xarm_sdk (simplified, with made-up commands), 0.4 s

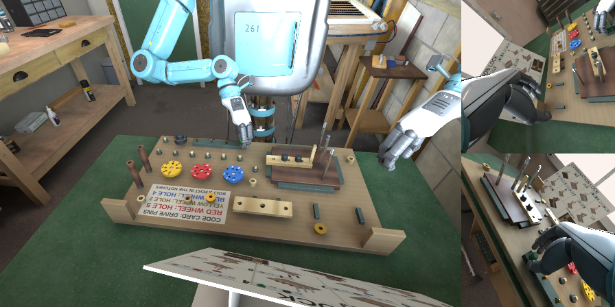R 351 -51 849, 5 2 -100, 91 42 6, 26, tips 15 27 125, 24 67 125, 6 67 125. L 546 278 987, 0 0 -100, -57 82 0, 42, tips 15 -18 125, 24 -75 126, 6 -75 125. Base. Camera 925 5 1306, -74 -12 -66, -14 99 -3
right.set_servo_cartesian([350.7, -51.1, 848.7, 176.7, 0.1, 114.8])
right.set_gripper_position(226)
right.move_thumb(15.0, 26.6, 124.6)
right.move_index(24.0, 67.2, 125.2)
right.move_middle(6.3, 67.1, 125.3)
left.set_servo_cartesian([546.4, 277.7, 986.6, 180.0, 0.0, -145.5])
left.set_gripper_position(368)
left.move_thumb(15.0, -18.4, 124.5)
left.move_index(24.0, -75.0, 125.5)
left.move_middle(6.2, -75.0, 125.3)
base.move(0.0, 0.0, 0.0)

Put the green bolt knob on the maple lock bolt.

right.set_servo_cartesian([350.6, -51.1, 848.7, 176.7, 0.0, 114.8])
right.set_gripper_position(111)
right.move_thumb(15.0, 34.3, 124.6)
right.move_index(24.0, 59.7, 125.2)
right.move_middle(6.3, 60.0, 125.3)
left.set_servo_cartesian([546.3, 277.7, 986.5, 180.0, -0.1, -145.5])
left.set_gripper_position(372)
left.move_thumb(15.1, -18.0, 124.7)
left.move_index(24.2, -74.8, 125.7)
left.move_middle(6.2, -75.5, 125.7)
base.move(-0.1, -0.2, 0.0)
